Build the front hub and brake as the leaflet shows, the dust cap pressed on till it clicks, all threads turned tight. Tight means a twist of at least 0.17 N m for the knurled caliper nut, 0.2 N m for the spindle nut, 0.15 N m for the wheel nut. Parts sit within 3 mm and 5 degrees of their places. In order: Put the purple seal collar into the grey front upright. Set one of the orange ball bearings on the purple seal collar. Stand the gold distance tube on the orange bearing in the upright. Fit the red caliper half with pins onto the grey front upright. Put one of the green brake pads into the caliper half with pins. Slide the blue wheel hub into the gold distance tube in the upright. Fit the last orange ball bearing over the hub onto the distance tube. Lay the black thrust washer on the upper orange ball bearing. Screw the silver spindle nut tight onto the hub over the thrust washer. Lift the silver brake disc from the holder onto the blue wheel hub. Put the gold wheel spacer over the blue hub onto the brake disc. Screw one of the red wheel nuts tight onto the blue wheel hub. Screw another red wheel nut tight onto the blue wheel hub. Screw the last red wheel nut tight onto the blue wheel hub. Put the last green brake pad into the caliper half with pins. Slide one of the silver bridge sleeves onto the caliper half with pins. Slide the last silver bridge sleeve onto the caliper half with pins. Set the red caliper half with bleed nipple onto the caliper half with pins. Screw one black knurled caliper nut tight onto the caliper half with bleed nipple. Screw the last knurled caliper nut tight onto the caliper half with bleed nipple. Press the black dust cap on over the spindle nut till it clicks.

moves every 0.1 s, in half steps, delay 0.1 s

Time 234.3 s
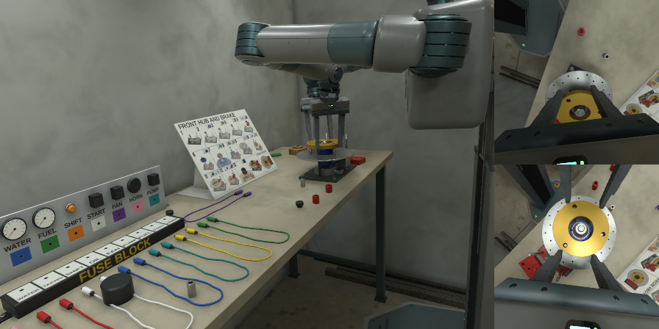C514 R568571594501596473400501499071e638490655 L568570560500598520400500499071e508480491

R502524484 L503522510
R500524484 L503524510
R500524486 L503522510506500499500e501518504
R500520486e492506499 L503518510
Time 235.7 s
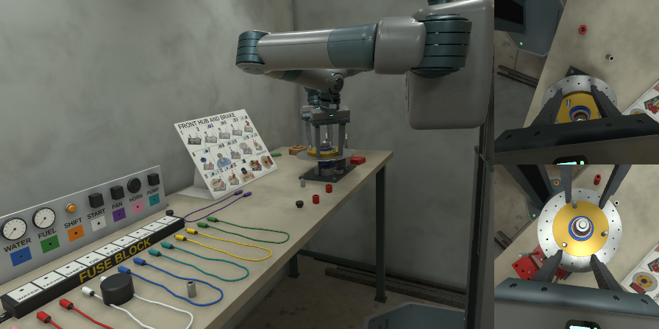C514 R568578594500596472400500498070e638493655 L568578560500598522400500498070e508486492

L502498488
R503504508
hold
hold
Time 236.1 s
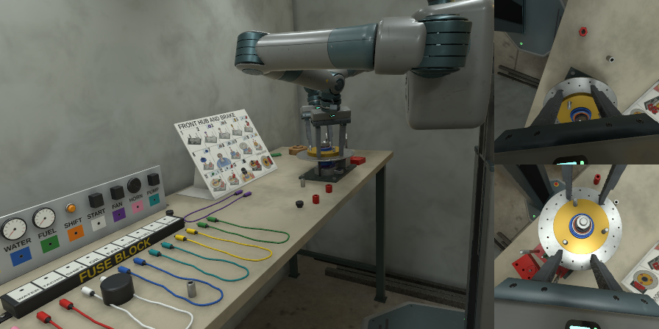C514 R568578595500596470400500499070e640493655 L568578558500597523400501499070e507486490

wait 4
L499498496
hold
hold
hold
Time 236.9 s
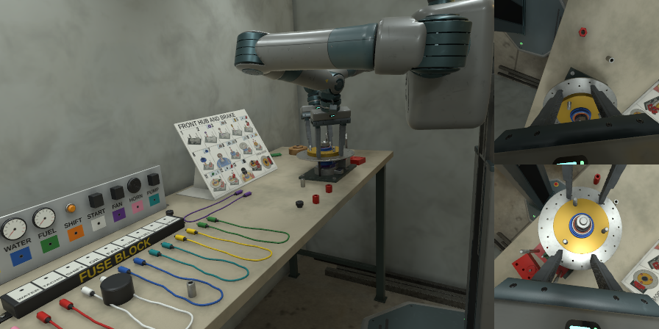C514 R568578595500596470400500499070e640493655 L568578558500597523400501499070e507486490

hold
R502484500 L500480498
R502462500 L499458496
R501426496 L492430483
R502406486502496500500 L483418462498500500500
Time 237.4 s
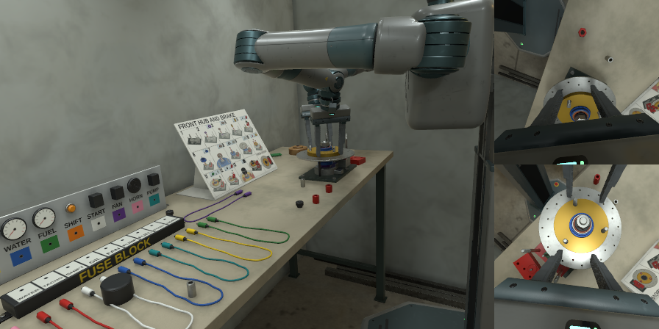C514 R568576596501596471400500499070e640492655 L568575558500597523400501499070e506484489

R498412455506480501500e461458493 L464434431496500501500e473448428
R496438423510462499500e417458487 L448462405494500501500e466462405
R489472396512446500500e376464478 L435484389492500499500e462476386
R487498381514438502500e353474465 L432492383492500499500
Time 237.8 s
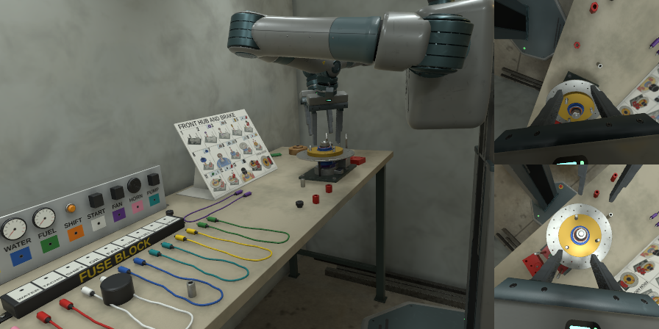C514 R568562590503596474401500489070e635486654 L562563548500598521400500499070e503475478

R487510377514434504500 L434492383492500499500
R490516376513434506500 L436490383492500501500
R489524378511436507500 L436490383490500501500
R489534380509438509500e347506420 L436492383490500501500e491490362
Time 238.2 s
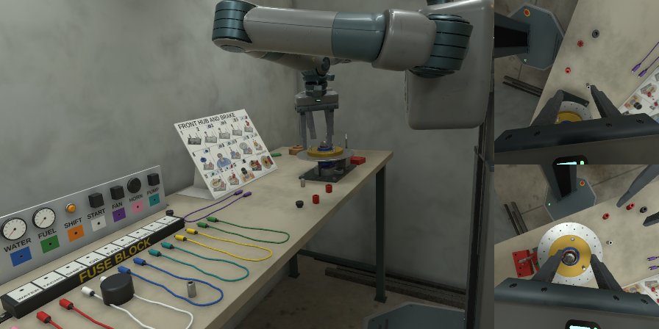C514 R565562569509598485412501452070e608481646 L550562528500599517400501499070e497473455

R487544383509440509500e354514411 L436492381490500501500e500494361
R486550385509440511500e361522402 L434492383492500501500e508494356
R486560389507442511500e372536397 L436492383492500501500e516500355
R485564393505444511500 L436492385492500501500e524502356
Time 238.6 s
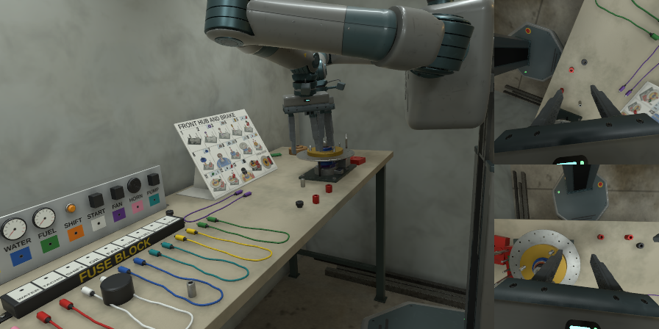C514 R563570548508600495437501423070e581483630 L539561507500599512400500499070e496471429

R488568402505450511500 L436492383490500501500e532506359
R491568414503456510500 L436492385490500501500e538510360
R494562439501468508500 L436490385492500501500e547514365
R497550463499480506500 L438490387492500501500e552516376
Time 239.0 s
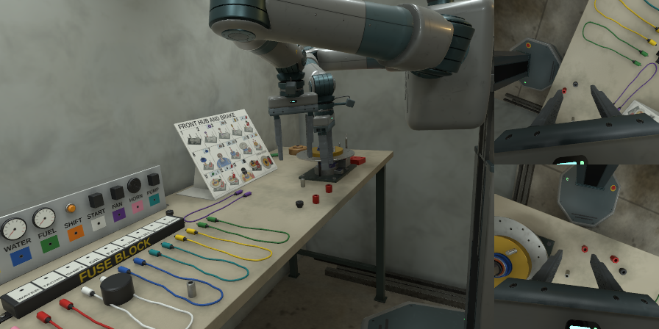C514 R560582530503600500465501406070e563491611 L527560486500600507400500499070e502472403

R500530484 L439490391492500501500e555520388
L444492400490500501500e550520406
R502502500 L454494420e543514429
R502500500500500500500 L467494441494500501500e530510453
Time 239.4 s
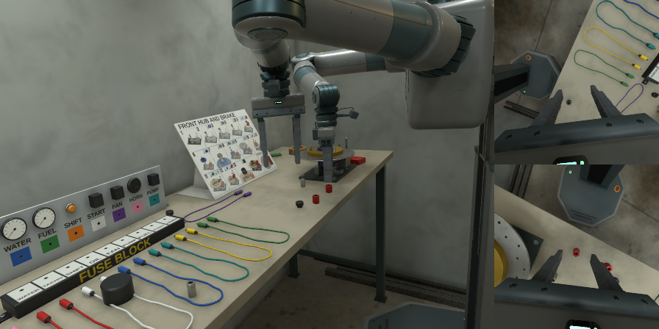C514 R560589525500600500473500404070e559496606 L516558466501600503400501499070e512475381

L482496467
hold
L500498498
hold
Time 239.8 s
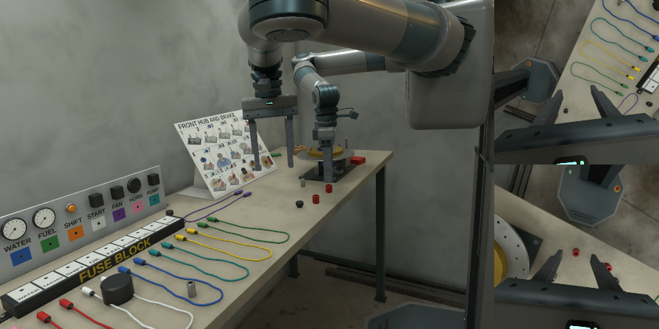C514 R560589525500600500473500404070e559497606 L511558458501600501400501499070e516477374

hold
hold
hold
L503496504
hold
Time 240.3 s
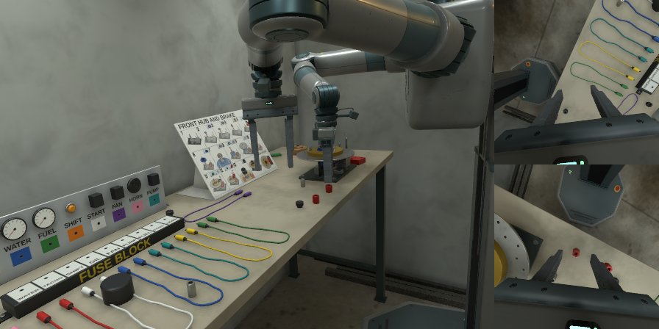C514 R560589525500600500473500404070e559497606 L511558458500600500400500499070e516477374

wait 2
L504498501
hold
R502500502500500500467
R502516502
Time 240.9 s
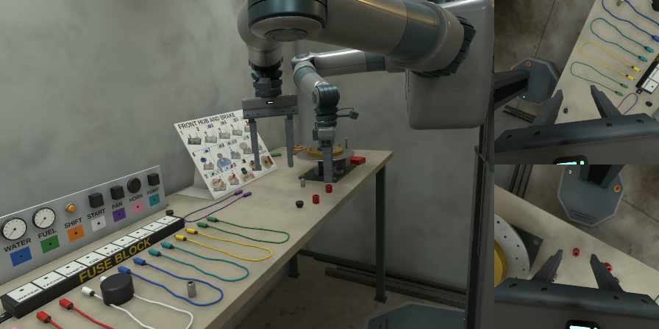C514 R560589525500600500473500404070e559497606 L511558458500600500400500499070e516477375

R499534504
R501544504
R500544502
R502530502
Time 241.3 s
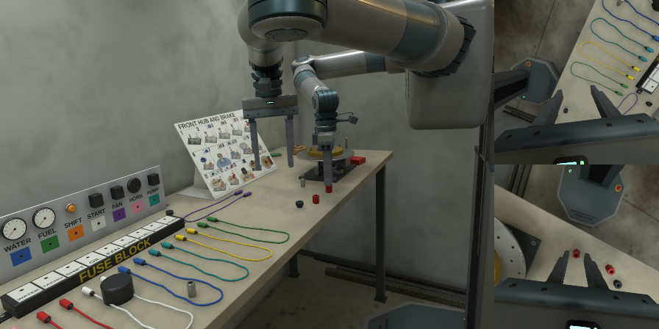C514 R559594526501600500473501404037e559500606 L511558458500600500400500499070e516477375

R502514500
hold
hold
R504498501500500502463
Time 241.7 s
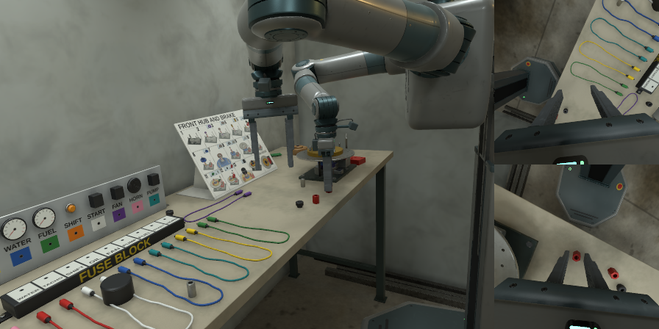C514 R559598526501600500473500404037e559503606 L511558458500600500400500499070e516477375

hold
hold
R502498500500500500500
R502496500
R502480500
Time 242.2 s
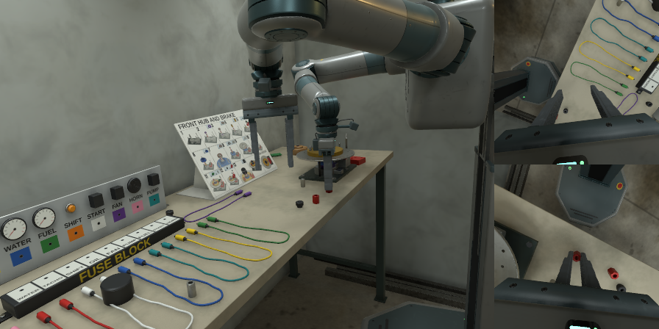C514 R559598526500600500473500404018e559504606 L511558458500600500400500499070e516477375

R502458502
R503428504
R505406509500498500500
R512402534500492500500
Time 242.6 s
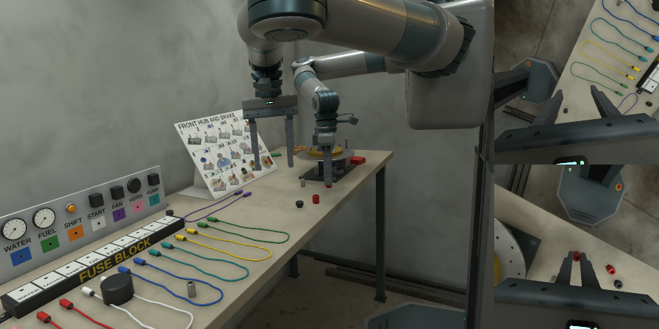C514 R559591526500600500473500404018e559499607 L511558458500600500400500499070e516477375

R520410565500486500500e552420563
R527426592500482498500e577428588
R531438607500478498500e595440597
R534446613500476498500e610452601
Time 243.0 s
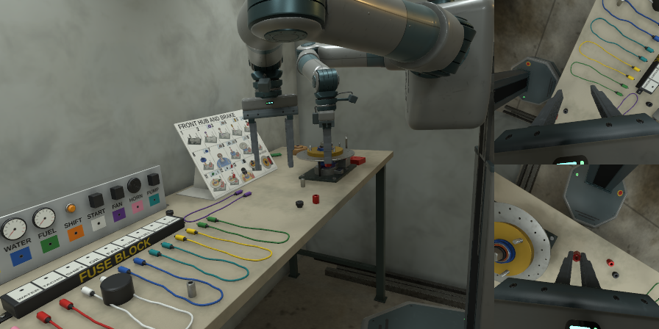C514 R562575535500600500480500402018e567485617 L511558458500600500400500499070e516477375

R534450613500476500500e621460598 L502498500
R534452615502476500500e629468593
R534452615502476500500e637472584
R534458617502476500500e643484577
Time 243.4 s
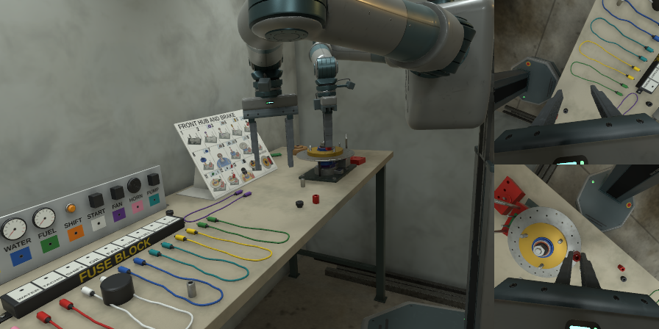C514 R566567553500600499493499400018e588477635 L511558459500600500400500499070e516477375

R534468617500476500500e649494567
R534490613500476498500e638512556
R531510603502478498500e618524543
R524524580502482500500e589528529
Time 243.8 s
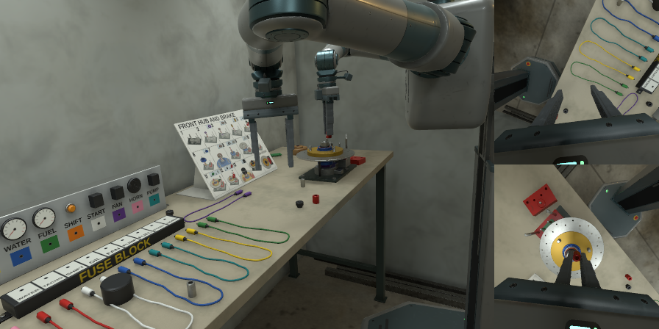C514 R572561576500600499509499400018e615476648 L512558459500600500400500499070e516477375

R517526555502488500500
R510518530
R505508511
hold
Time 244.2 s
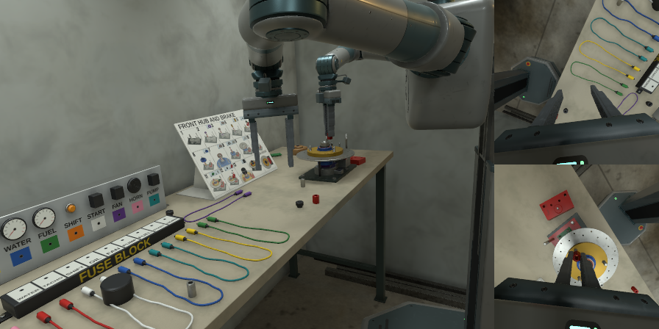C514 R576565588500600500518500402018e628480652 L512558459500600500400500499070e516477375

hold
hold
R502506500
R502514500
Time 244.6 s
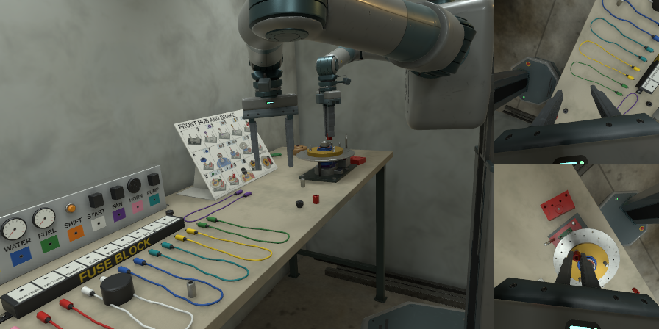C514 R576565588500600500518500402018e628480652 L511558459500600500400500499070e516477375

R502520498
R502522498
R502522498
R502522500
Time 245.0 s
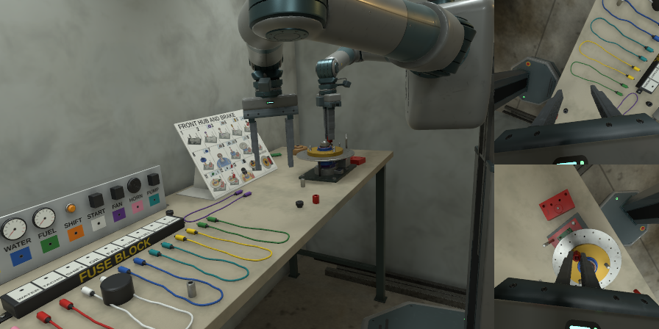C514 R576568588500600500518500402018e627482652 L511558459500600500400500499070e516477375

R502514500
hold
hold
R502502500500544502500
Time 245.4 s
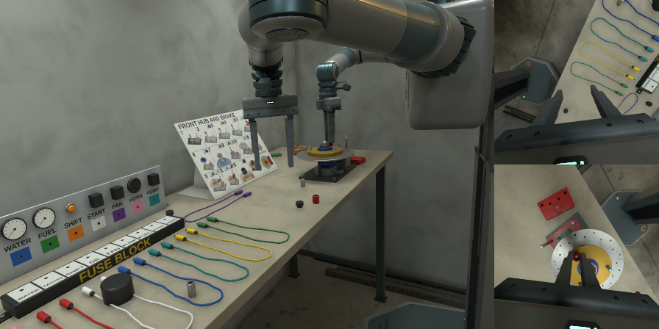C514 R576571588500600500518500402018e627484652 L512558459500600500400500499070e516477375

R502502500500590502500e498504498
R502502500500624500500
R502502500500634500500
R502502500500636500500e498508500
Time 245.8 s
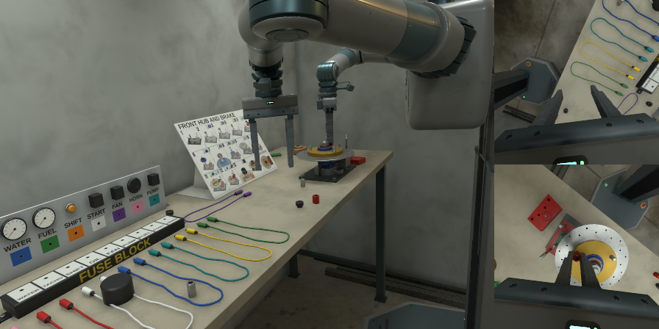C514 R576571588500600500476500403018e627484653 L512558459500600500400500499070e516477375

R502502500500636502500
R502502500500636502500
R502502498500636500500e500506502
R502502498500636500500
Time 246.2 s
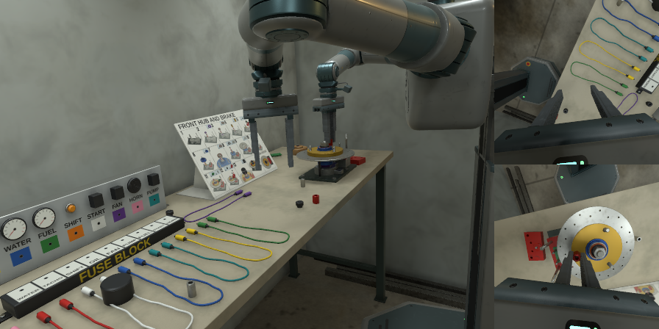C514 R576571588500600500412500452018e628486653 L511558459500600500400500499070e516477375

R502502498500636500500
R502502498500636502500e500506500
R502502498500636502500
R502502498500636500500
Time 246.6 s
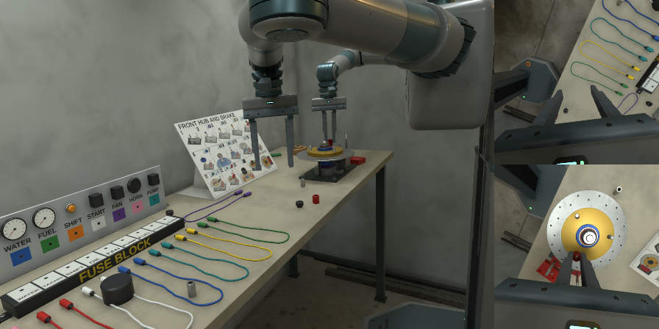C514 R576571588500600500405500532018e628487653 L512558459500600500400500499070e516477375

R502502498500636500500e500506502
R502502498500636500500
R502502498500636500500
R502502498500636500500e498506500
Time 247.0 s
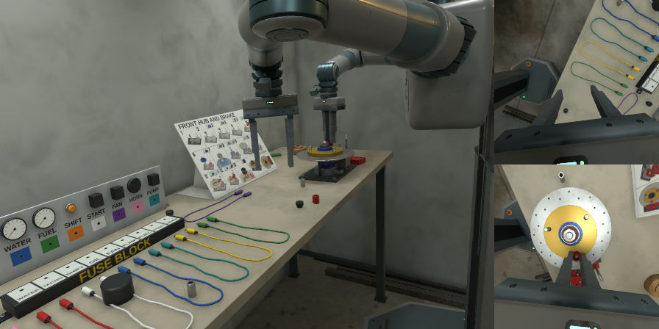C514 R576571588500600500459500591018e628487653 L512558459500600500400500499070e516477375

R502502498500638500500
R502502498500636500500
R500502498500636500500e496506499
R500502498500636500500
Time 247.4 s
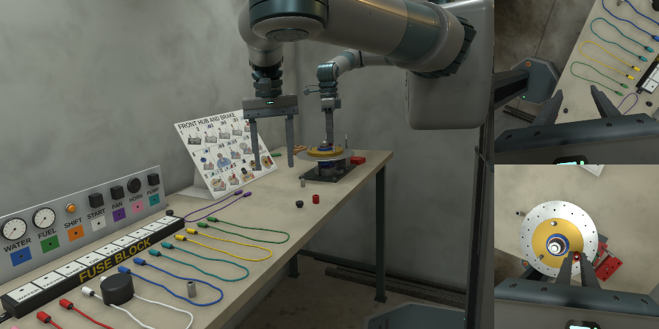C514 R576571588500600500540500592018e628489653 L512558459500600500400500499070e516477375

R500502498500636500500
R500502500500636500500e498504500
R502502500500636500500
R502502500500634500500
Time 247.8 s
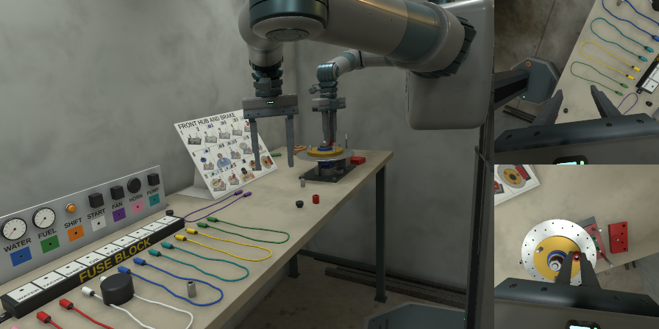C514 R576571588500600500594500533018e628490653 L512558459500600500400500499070e516477375

R502502500500600500500
R502502500500556500500
hold
hold
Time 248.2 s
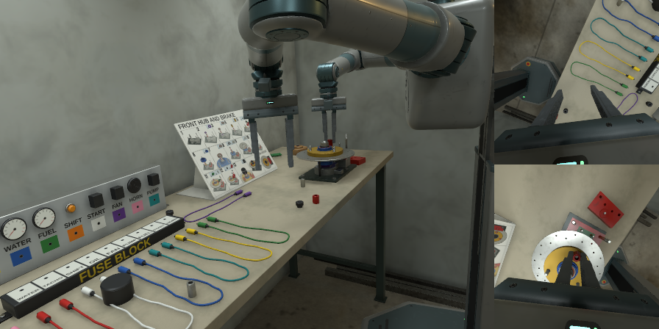C514 R576571588500600500596500471018e628491653 L511558459500600500400500499070e516477375

hold
R502502500500500500510
hold
hold
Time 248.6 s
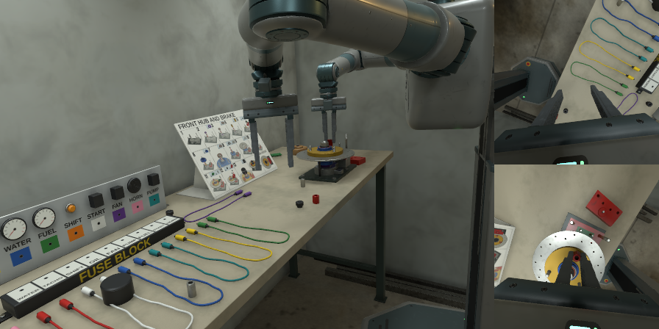C514 R576571588500600500595500469018e628491653 L511558459500600500400500499070e516477375

hold
R502496498500498500500
R502496498500462500500e494492497
R500498498500418500500
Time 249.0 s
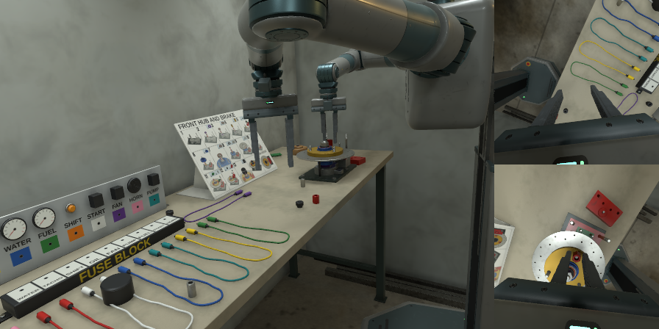C514 R576572588500600500596500471028e628491653 L511558459500600500400500499070e516477375

R502500500500384500500
R502498500500370500500e498494500
R502498500500366502500
R502498498500364502500e500490500
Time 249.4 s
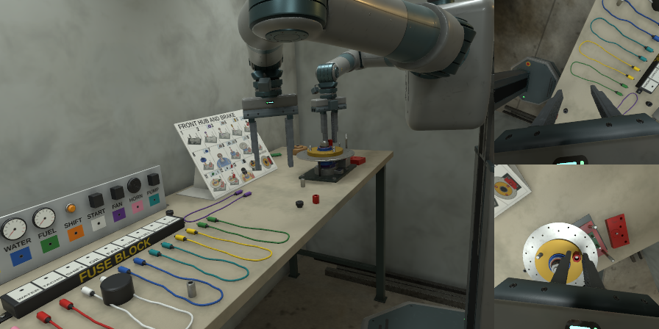C514 R576572588500600500593500538028e628490653 L511558459500600500400500499070e516477375

R502498500500364500500
R502498500500364500500
R502498500500366500500e496496498
R502500498500366500500
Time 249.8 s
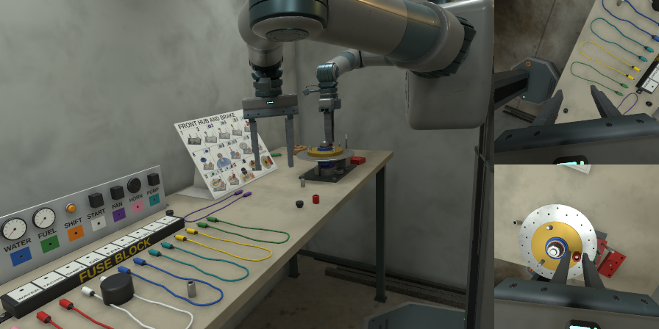C514 R576572588500600500534500594028e628489653 L511558459500600500400500499070e516477375

R502498498500364500500e496490499
R502498498500364500500
R502498500500364500500e498490500
R502498500500366500500
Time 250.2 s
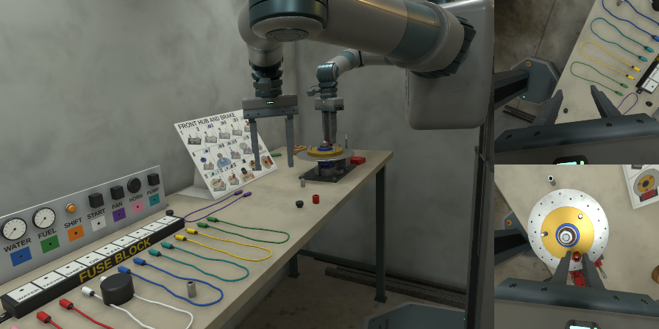C514 R576572588500600500453500588028e628488653 L511558459500600500400500499070e516477375

R502498500500366500500
R502498500500366500500e496494498
R502498498500364500500
R502498498500364500500e494490497
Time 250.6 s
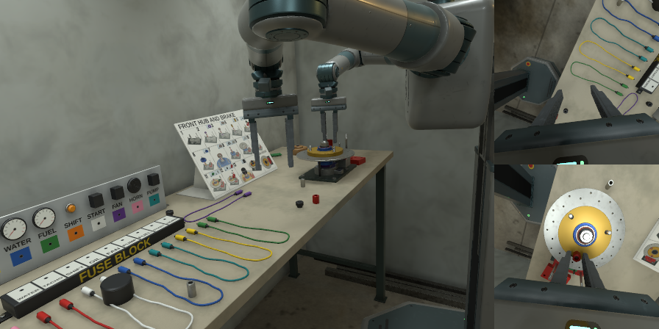C514 R576572588500600500403500526028e628487653 L512558459500600500400500499070e516477375

R502498498500364500500
R502498500500366500500
R502500500500366500500e496494498
R502498500500366500500
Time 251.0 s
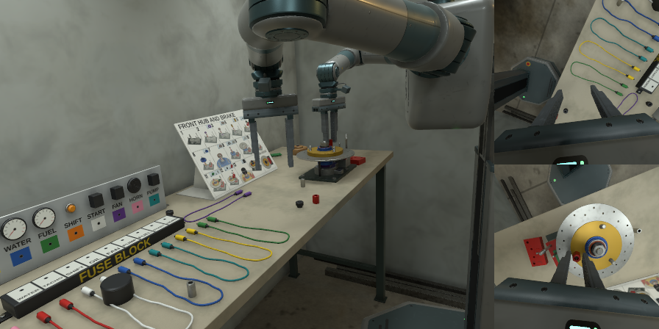C514 R576571588500600500416500446028e627486653 L511558459500600500400500499070e516477375

R502498500500364500500
R502498498500364500500e494492497
R502498500500364500500
R502498500500394500500
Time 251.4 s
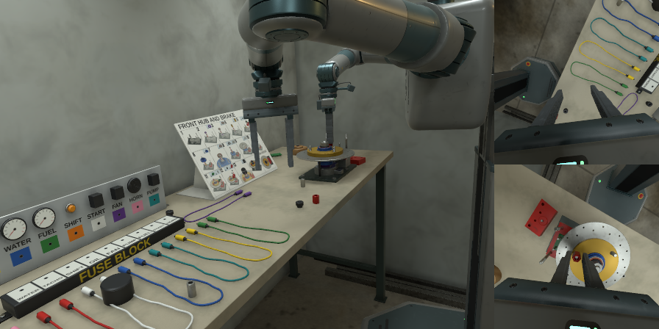C514 R576571588500600500484500401028e628485653 L511558459500600500400500499070e516477375

R502498500500438500500
hold
hold
hold
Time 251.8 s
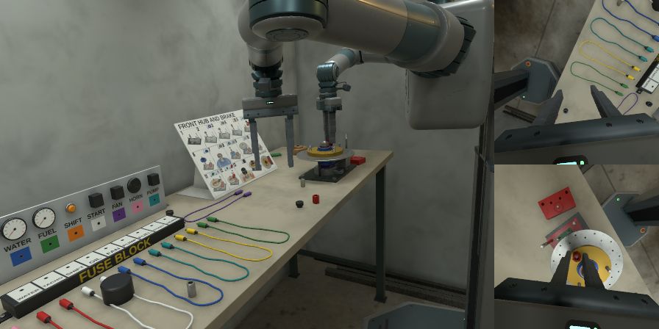C514 R576571588500600500521500402028e627484653 L511558459500600500400500499070e516477375

R502500498502500500472
hold
hold
hold
